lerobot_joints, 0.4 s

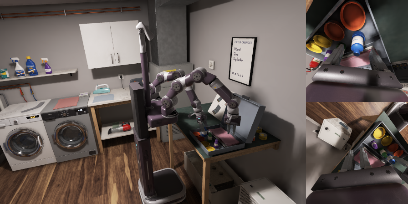R joints 50 32 16 85 7 48 -100, 365 -517 1063, 6 7 -100, -71 70 1, 20. L joints -55 43 24 85 -16 8 23, 358 -218 941, 23 -26 -94, 74 67 0, 78. Torso joints 806. Base. Camera -395 -1356 1724, 25 90 -37, 95 -30 -8
{"right_j1.pos": 49.6, "right_j2.pos": 32.0, "right_j3.pos": 16.0, "right_j4.pos": 84.7, "right_j5.pos": 7.0, "right_j6.pos": 48.2, "right_j7.pos": -99.9, "right_grip.pos": 22, "left_j1.pos": -54.7, "left_j2.pos": 43.1, "left_j3.pos": 23.9, "left_j4.pos": 85.3, "left_j5.pos": -16.3, "left_j6.pos": 7.6, "left_j7.pos": 22.7, "left_grip.pos": 83, "t1.pos": 806.2, "forward.pos": 0.0, "left.pos": 0.0, "turn_left.pos": 0.0}

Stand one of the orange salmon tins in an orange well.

{"right_j1.pos": 49.6, "right_j2.pos": 32.0, "right_j3.pos": 15.9, "right_j4.pos": 84.7, "right_j5.pos": 7.0, "right_j6.pos": 48.2, "right_j7.pos": -99.9, "right_grip.pos": 22, "left_j1.pos": -54.4, "left_j2.pos": 34.8, "left_j3.pos": 22.7, "left_j4.pos": 88.0, "left_j5.pos": -15.1, "left_j6.pos": 17.8, "left_j7.pos": 35.7, "left_grip.pos": 83, "t1.pos": 806.2, "forward.pos": 0.0, "left.pos": 0.0, "turn_left.pos": 0.0}
